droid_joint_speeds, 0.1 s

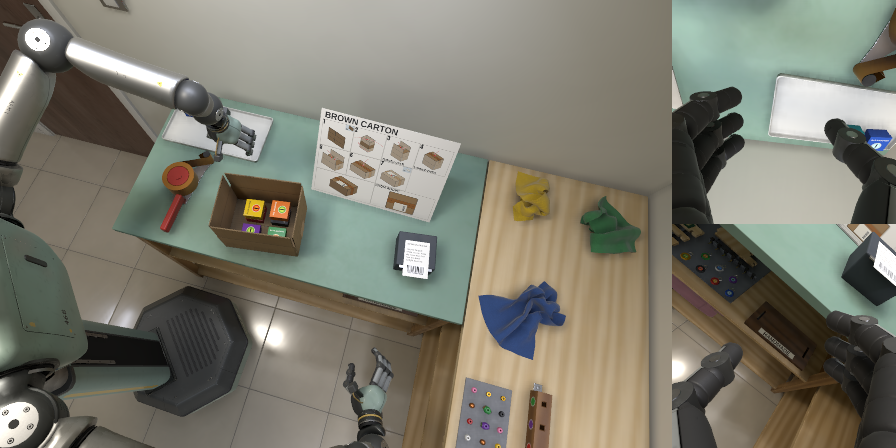R joints 68 53 -97 41 -31 60 95, 657 -427 90, 38 74 -56, 88 -10 46, 70, tips 0 -45 145, 23 43 147, 0 43 146, -23 43 147. L joints 117 35 -129 92 -69 9 105, 607 303 219, 12 16 -98, -79 62 0, 69, tips 0 45 145, 23 -43 146, 0 -43 147, -23 -43 147. Torso joints 806. Base. Camera 583 -397 1224, 16 31 -94, 88 -47 0

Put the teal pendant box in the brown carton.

[0.02, 0.01, 0.00, 0.03, -0.01, -0.01, 0.00, 0.44, 0.000, 0.000, 0.000, 0.000, 0.000, 0.000, 0.000, 0.000, 0.000, 0.000, 0.000, 0.000, -0.16, 0.57, -0.01, -0.30, 0.04, -0.06, -0.83, 0.44, 0.000, 0.000, 0.000, 0.000, 0.000, 0.000, 0.000, 0.000, 0.000, 0.000, 0.000, 0.000, -0.007, 0.000, 0.000, 0.00]
